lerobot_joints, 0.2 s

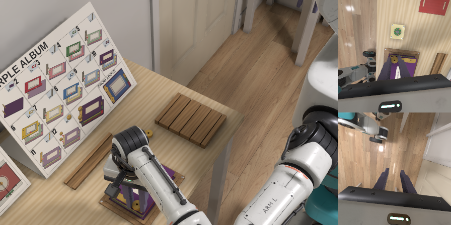R joints 126 82 -101 123 -71 108 -49, 320 -360 989, 0 0 -100, 100 5 0, 42. L joints 31 90 -28 110 91 -93 -51, 358 465 872, 0 0 -100, 95 32 0, 24. Torso joints 291. Base. Camera -36 867 1915, 37 -51 -77, -80 -59 0
{"right_j1.pos": 125.9, "right_j2.pos": 81.6, "right_j3.pos": -100.6, "right_j4.pos": 123.4, "right_j5.pos": -71.2, "right_j6.pos": 107.8, "right_j7.pos": -48.8, "right_grip.pos": 32, "left_j1.pos": 31.3, "left_j2.pos": 89.7, "left_j3.pos": -28.2, "left_j4.pos": 110.4, "left_j5.pos": 90.8, "left_j6.pos": -93.1, "left_j7.pos": -50.8, "left_grip.pos": 18, "t1.pos": 290.6, "forward.pos": 0.0, "left.pos": 0.0, "turn_left.pos": 0.0}

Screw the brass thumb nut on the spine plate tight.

{"right_j1.pos": 125.9, "right_j2.pos": 81.6, "right_j3.pos": -100.6, "right_j4.pos": 123.4, "right_j5.pos": -71.2, "right_j6.pos": 107.8, "right_j7.pos": -48.9, "right_grip.pos": 33, "left_j1.pos": 31.1, "left_j2.pos": 89.7, "left_j3.pos": -28.0, "left_j4.pos": 110.5, "left_j5.pos": 90.8, "left_j6.pos": -93.1, "left_j7.pos": -76.8, "left_grip.pos": 11, "t1.pos": 290.7, "forward.pos": -0.2, "left.pos": 0.0, "turn_left.pos": 0.0}
